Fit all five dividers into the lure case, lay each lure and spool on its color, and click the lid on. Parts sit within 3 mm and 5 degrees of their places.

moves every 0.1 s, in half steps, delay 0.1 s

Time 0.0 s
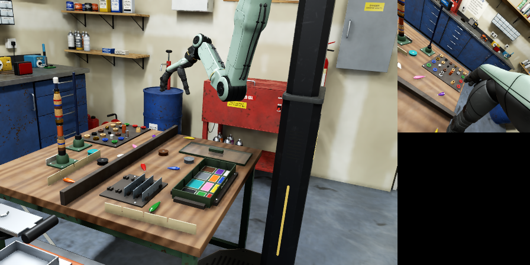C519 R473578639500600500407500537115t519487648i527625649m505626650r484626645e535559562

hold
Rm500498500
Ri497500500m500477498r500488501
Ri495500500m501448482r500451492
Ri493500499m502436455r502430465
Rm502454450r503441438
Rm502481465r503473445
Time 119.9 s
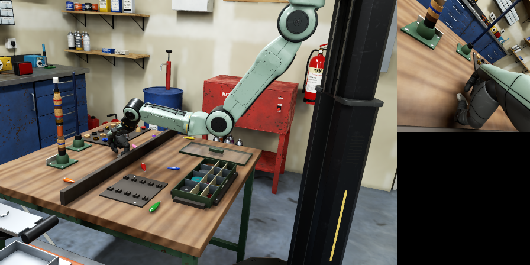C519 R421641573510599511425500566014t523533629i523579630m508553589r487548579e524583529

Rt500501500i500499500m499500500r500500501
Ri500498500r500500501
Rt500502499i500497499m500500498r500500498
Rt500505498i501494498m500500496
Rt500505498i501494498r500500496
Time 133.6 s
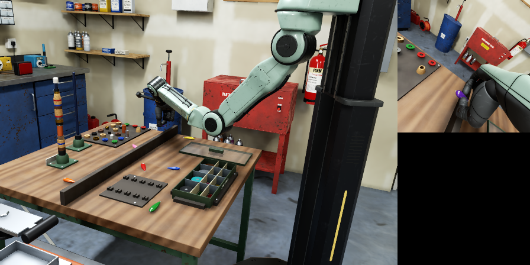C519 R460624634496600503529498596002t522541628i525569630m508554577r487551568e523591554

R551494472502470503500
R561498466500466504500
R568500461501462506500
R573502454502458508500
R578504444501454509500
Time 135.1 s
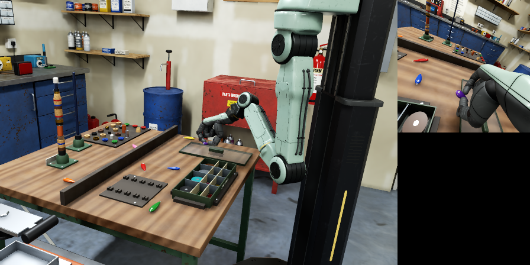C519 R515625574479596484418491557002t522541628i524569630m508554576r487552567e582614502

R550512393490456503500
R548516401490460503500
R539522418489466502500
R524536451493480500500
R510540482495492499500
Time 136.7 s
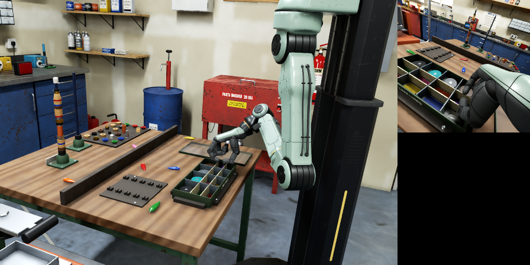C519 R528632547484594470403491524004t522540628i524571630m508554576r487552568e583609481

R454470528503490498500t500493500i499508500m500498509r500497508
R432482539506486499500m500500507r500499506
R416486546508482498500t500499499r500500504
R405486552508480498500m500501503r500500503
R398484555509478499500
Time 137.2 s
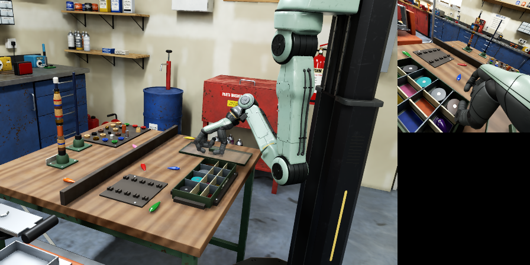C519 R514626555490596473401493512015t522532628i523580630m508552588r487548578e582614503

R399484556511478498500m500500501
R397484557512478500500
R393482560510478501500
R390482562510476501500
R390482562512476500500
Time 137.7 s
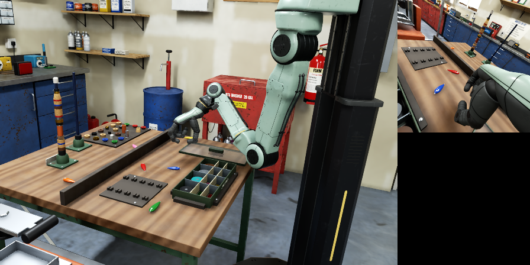C519 R486621571497598480401495490016t522532628i523580630m508553590r487548580e562613533

R390484562513476502500
R390482562513476502500
R393482562513478502500
R398484559512478504500
R406486554512480504500
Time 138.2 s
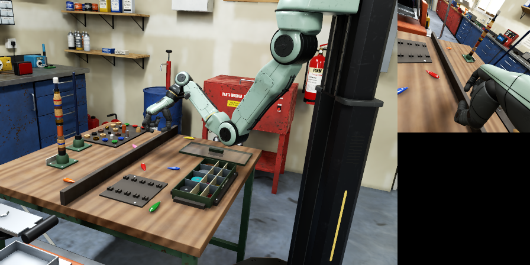C519 R456617588502599490406498467016t522532628i523580630m508553590r487548580e537599555

R413486550511482503500
R420488546509482504500
R431494541509486504500
R451508532507490503500
R470516520505494504500
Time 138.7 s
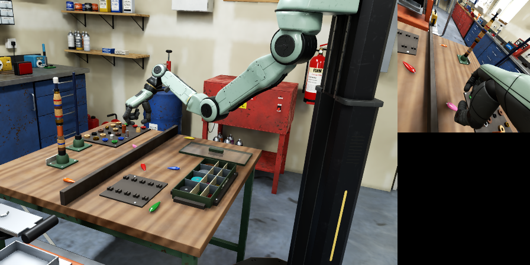C519 R433613601502600498413500451016t522532628i523580630m508553590r487548580e518579567

R487512510
hold
hold
R503502501500500500500
hold
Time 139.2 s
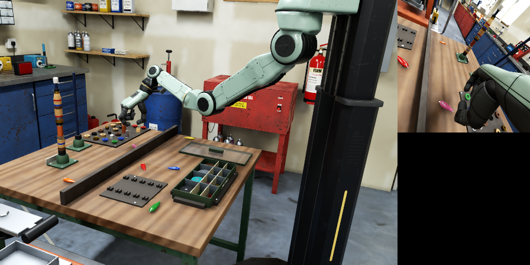C519 R429616604500600500414500448016t522532628i523580630m508553590r487548580e515576569

R500502500
R500512500e500512500
R500530500e500530500
R500546500e500542500
R500552500e502544499
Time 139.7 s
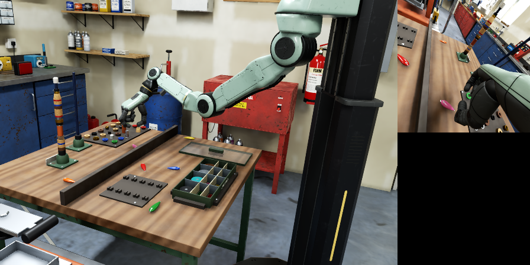C519 R429619604500600500414500448016t522532628i523580630m508553590r487548580e516579569

R500548500e502542499
R500540500e500540500
R500534500e500540500
R500526500e498538501
hold
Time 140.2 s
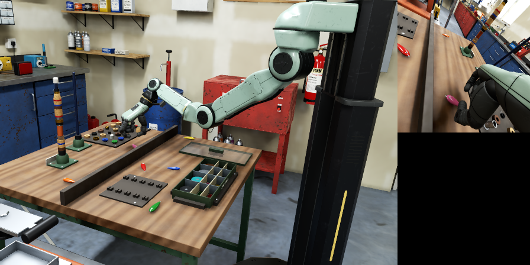C519 R429632604500600500414500448016t522532628i523580630m508553590r487548580e516590569

hold
hold
hold
hold
R507522489
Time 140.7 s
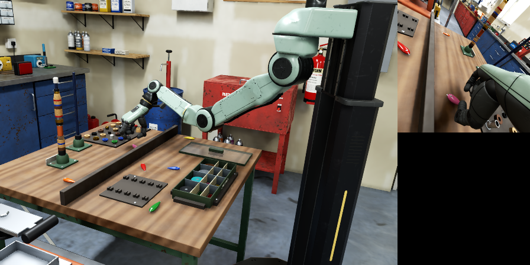C519 R429633604500600500414500448016t522532628i523580630m508553590r487548580e515593569

R515542479t500501500i500498500
R511548484i500499500
R504542495t500503499i500497499m500500499r500500499
R502526499t500502500i500498500m500499500r500500501
Ri500498500r500500499
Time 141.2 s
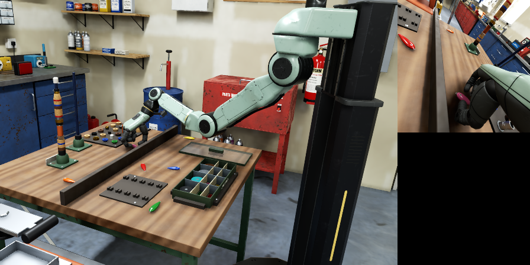C519 R431642601500600500414500448014t522533628i523579630m508553589r487548580e518598566

Rt501503499i501497499m500500497r500500497
Ri501496499m500500496
Rt501505499i501495499m500500496r500500496
Rt500504499i500496499m500500496r500500497
Rt499498502i499501502m500500504r500500504
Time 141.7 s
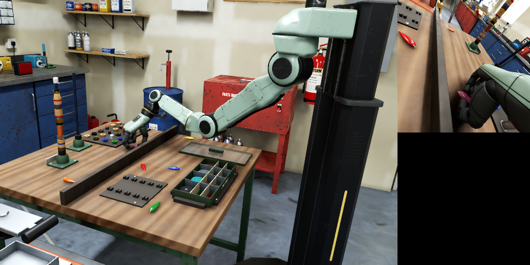C519 R431643601500600500414500448006t523537627i524574629m508552585r487548576e519598566

Rt500498501i500501501r500500505
Rt500501500i500498500m500500502r500501501
Rt501506498i501494498m500500496r500500496
Rt500506498
Ri501495498m500500496r500500497
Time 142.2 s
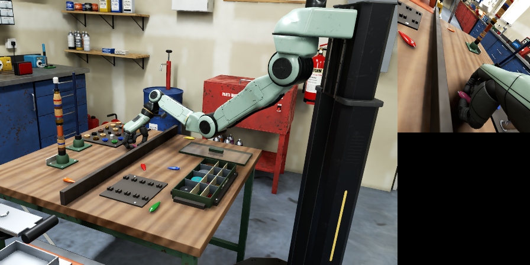C519 R431643601500600500414500448005t523538628i524572630m508552586r487549577e519598566

Rt500505498m500500496r500500497
Rm500500496r500500497
Rt501505498i501495498m500500496r500501497
Rm500500496r500501497
R500496500
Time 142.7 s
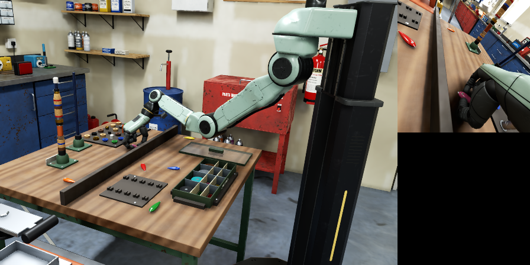C519 R431643601500600500414500448004t522539628i524572630m508552580r487549572e519598566

R501476497m500501498r500501497
R503452493500502500500
R512434477497510499500
R517430459495518499500t501506498i501494498m500501499r500502499
R519444454493520497500
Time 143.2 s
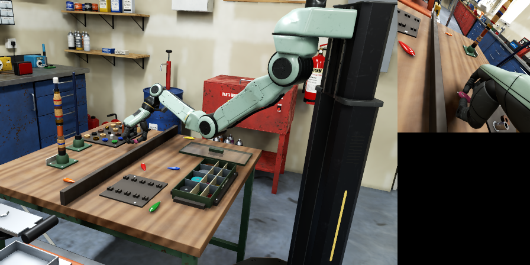C519 R432634599500600499413500451004t523539628i524572630m508553577r487550568e519599565

R519466458493518497500
R511484475496512498500
R504496491
hold
hold
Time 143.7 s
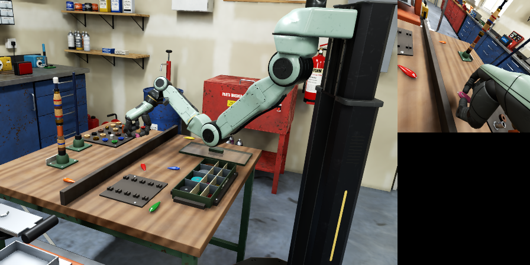C519 R436625590501600496407500463004t523539628i525571630m508554576r487552567e522605560

hold
B494500503
B484500508
B472500515
B461499521
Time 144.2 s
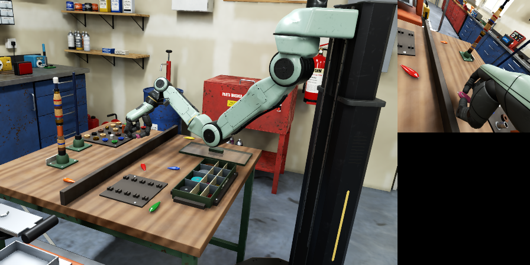C519 R437626589502600496407500462004t523539628i525571630m508554576r487552567e524604559

R503496498 B452499525
B447499527
B445499528
B446498529
B449499527
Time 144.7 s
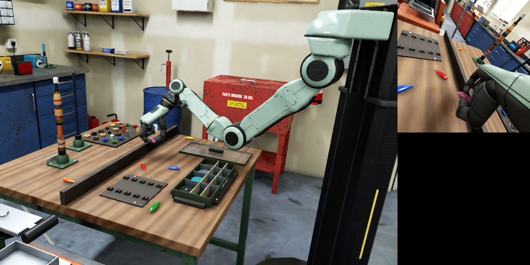C519 R458625576502600496411500454004t523539628i525571630m508554576r487552567e547604554

B455499522
B464499518
R498502501 B475499513
B488500505
hold
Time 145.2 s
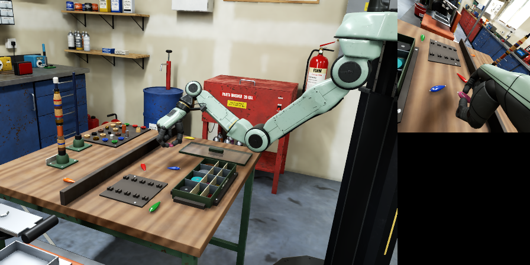C519 R476625566502600496415499447004t523539628i525571630m508554576r487552567e566605551

R496502500499500498500
hold
hold
R505498497500502500500
R512500481497510499500
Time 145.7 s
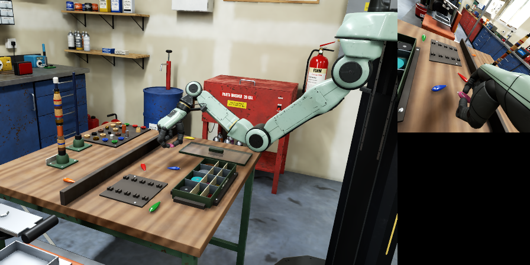C519 R476625566503600496415500447004t523539628i525571630m508554576r487552567e566605552

R526502461495518499500
R544502441492528498500
R555502425488538496500
R562502413486544497500
R565504410486544497500
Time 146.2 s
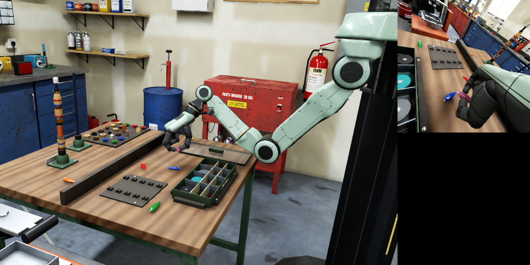C519 R485626553502599489406498466004t523539628i525571630m508554576r487552567e576615543

R568504408486546499500
R569502405486546499500
R569504405484546500500
R569504405485546502500
R565510414488544503500
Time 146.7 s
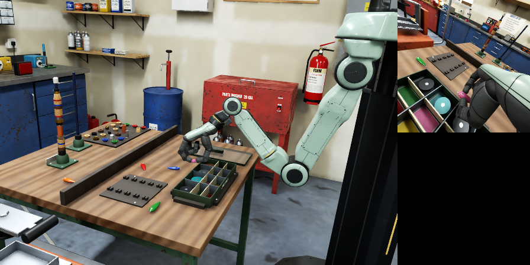C519 R503626527494597476401496510004t523539628i525571630m508554576r487552567e600628526

R555516425488538503500
R535528453491522501500
R513536483496508500500
R501528497
R498512501
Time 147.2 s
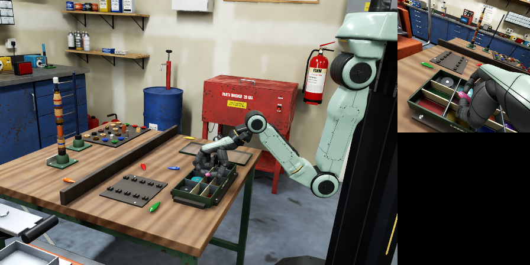C519 R514632511484595471407496538004t523539628i525571630m508554576r487552567e621632518

hold
hold
R500498500t501505499i500495498
Rt500502499i500498499
R500496500t500499500i501500500
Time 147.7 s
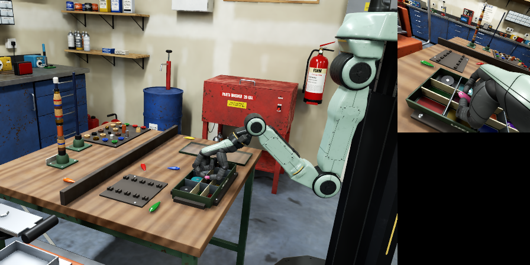C519 R514633511484594471407496538004t523539628i524571630m508554576r487552567e622632518

Ri500501500
R500496500t500499500i500501500
R501494502i500501500
R503482512t500497500i500503500
R508470528502500499500t500494500i499507500m500499503r500499503
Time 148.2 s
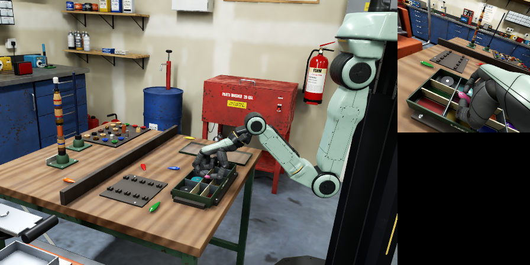C519 R514632511484594471407496538007t522537628i524573631m508554576r487552567e621632518

R514478562503500498500t500495500i499507500m500499508r500499506
R520490591503500498500m500498509r500499506
R525496607503500498500m500499508r500499506
R527498610503500498500m500500506r500498505
R526498613505500497500r500498505
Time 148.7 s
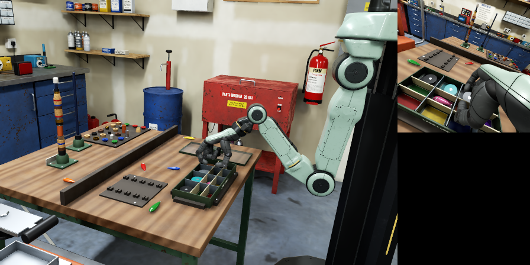C519 R519627530485595473407496537015t522532628i524581631m508552585r487551574e619632521

R527498615505500497500m500501502
R527498619505500497500r500499502
R529498622505500497500m500500501
R528498623506500494500
R528498623
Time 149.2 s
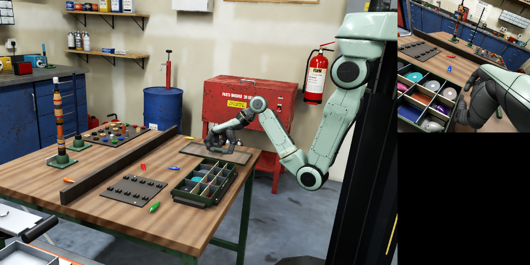C519 R527627562487596476407497537016t522532628i524581631m508552589r487548579e614631529

R528496623505500497500
R528496621507500496500
R528496621
R528498623505502497500
R528498623507502496500
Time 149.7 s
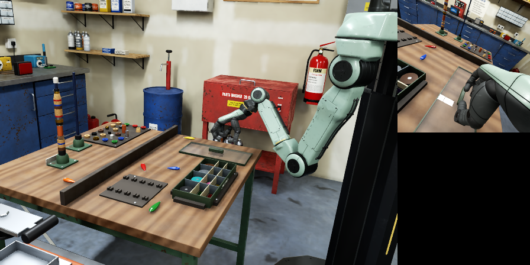C519 R535626596490597479407499536015t522532628i524581631m508552590r487548579e608626547

R528496621507500496500
R528496621506500499500
R528496621506500499500
R525498611505500497500
R520498595505502497500
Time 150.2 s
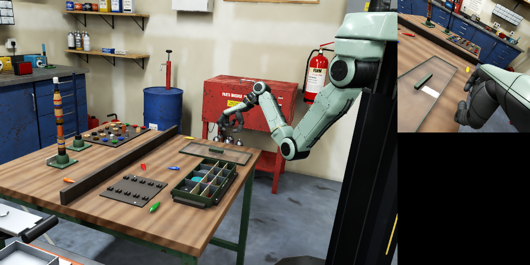C519 R543625630493598483407499536015t522532628i524581631m508552590r487548579e607617567

R518498580506502499500
R516498570506500499500
R510498548
hold
R498500501
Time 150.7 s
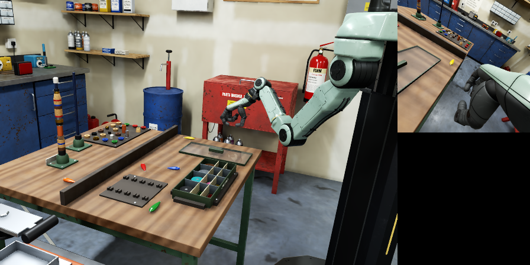C519 R549625651494599486407500536015t522532628i524581631m508552590r487548579e607608581

hold
hold
B504500501
B512500503
B522500506
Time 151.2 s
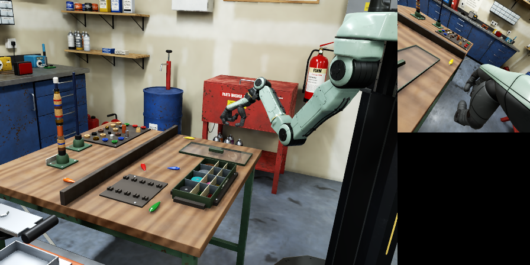C519 R548625651494599486407500536015t522532628i524581631m508552590r487548579e606608580

B532500509
B542500511
B549501513
B553501515
B556501514
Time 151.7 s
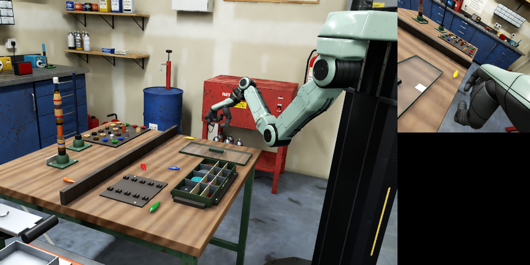C519 R525625643495599486405499532015t522532628i524581631m508552590r487548579e586608574

B558501514
B558501515
B554501515
B549501513
B542500511
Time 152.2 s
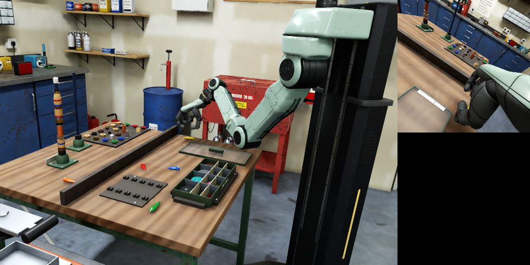C519 R487625628496599486404500527015t522532628i524581631m508552590r487548579e553608563

B534500508
B525500507
B514500505
hold
hold
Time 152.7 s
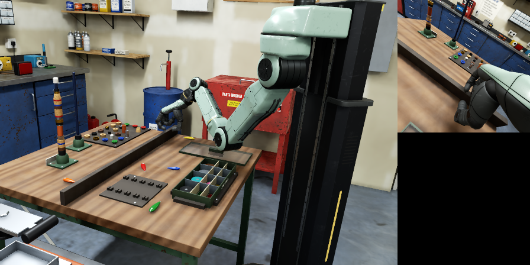C519 R468625619497599486403500524015t522532628i524581631m508552590r487548579e535608556

R480494498500504500500
R449492493499510498500
R421490482498516497500
R408486471499524498500
R401484457499530498500
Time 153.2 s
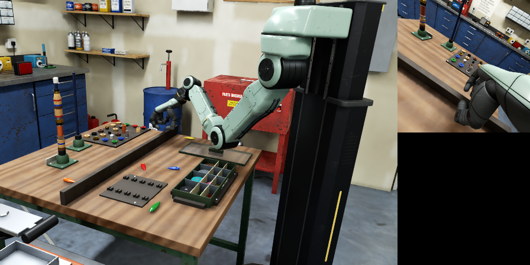C519 R459624617497599485405501531015t522532628i524581631m508552590r487548579e530606556

R400484443499532498500
R404486430502534499500
R412490420502536499500
R422492409500536500500
R430494402500536500500
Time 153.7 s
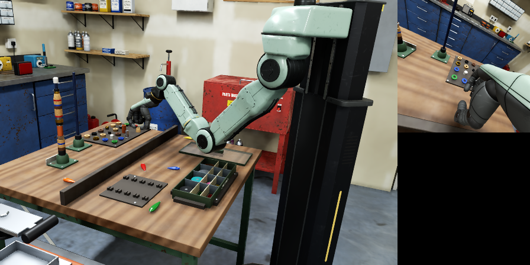C519 R432620601494599486419504558015t522532628i524581631m508552590r487548579e516607544

R436494398501538502500
R441494395501538502500
R449498393500536500500
R453500391500536500500
R456500389503536501500
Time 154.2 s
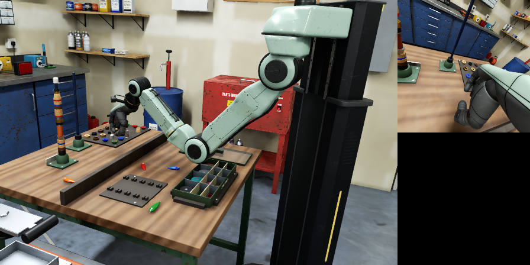C519 R415618574489599489444503583015t522532628i524581631m508552590r487548579e506609526

R457500386503536501500
R459500385500538500500
R460502387500538500500
R458502388502538499500
R460506387502538499500
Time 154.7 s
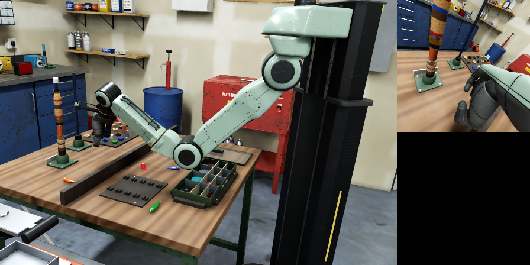C519 R403619543485599495477501597015t522532628i524581631m508552590r487548579e496606507

R463508392500538500500
R465510400500536500500
R474522418500536500500
R484538439500538500500
R492546456500534500500
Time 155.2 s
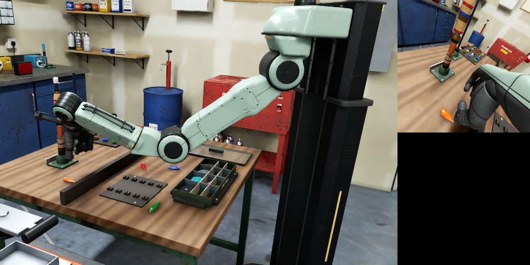C519 R393622515485599502513500599015t522532628i524581631m508552590r487548579e484592490

R497546476498522501500
R500540493498510501500
R502522499
hold
hold
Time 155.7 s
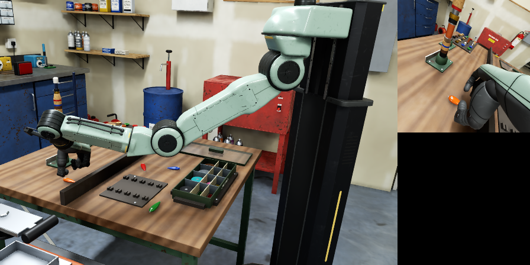C519 R392633509486599505531500595015t522532628i524581631m508552590r487548579e480587486

hold
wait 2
R498498501
R498498504
hold
hold
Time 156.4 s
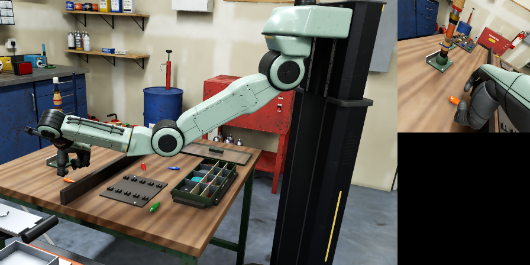C519 R392632510485599505531500595015t522532628i524581631m508552590r487548579e480586487

R501500497
hold
R495508499
R485520502499500498500
R481530504
